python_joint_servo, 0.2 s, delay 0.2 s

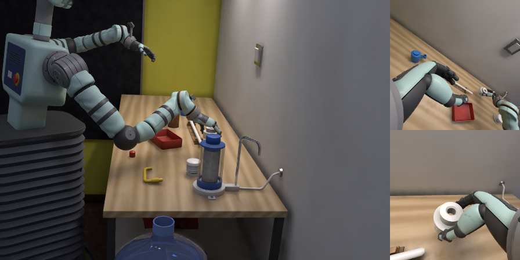R joints 31 34 0 95 33 -94 114, 613 -393 87, 48 22 -85, 41 -91 0, 62, tips 12 1 105, 18 77 107, 4 74 105. L joints 76 56 -43 102 104 -59 114, 559 31 344, -13 -94 -32, -91 -1 42, 37, tips 13 -15 104, 18 -64 105, 3 -64 105. Torso joints 218. Base. Camera -489 -1662 640, 59 74 -31, 79 -60 7
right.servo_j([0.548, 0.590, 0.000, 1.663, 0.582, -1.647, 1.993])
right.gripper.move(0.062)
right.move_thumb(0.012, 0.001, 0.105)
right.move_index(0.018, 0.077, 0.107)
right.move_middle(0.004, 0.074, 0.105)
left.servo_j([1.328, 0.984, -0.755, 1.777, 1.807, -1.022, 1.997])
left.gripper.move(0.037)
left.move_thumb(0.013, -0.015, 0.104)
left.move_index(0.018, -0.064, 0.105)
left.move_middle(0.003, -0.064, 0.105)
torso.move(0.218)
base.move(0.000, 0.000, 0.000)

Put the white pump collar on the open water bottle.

right.servo_j([0.543, 0.590, 0.006, 1.675, 0.587, -1.656, 1.993])
right.gripper.move(0.044)
right.move_thumb(0.014, 0.027, 0.103)
right.move_index(0.017, 0.065, 0.106)
right.move_middle(0.004, 0.072, 0.105)
left.servo_j([1.328, 0.985, -0.755, 1.778, 1.807, -1.022, 1.998])
left.move_thumb(0.013, -0.014, 0.104)
left.move_middle(0.004, -0.064, 0.105)
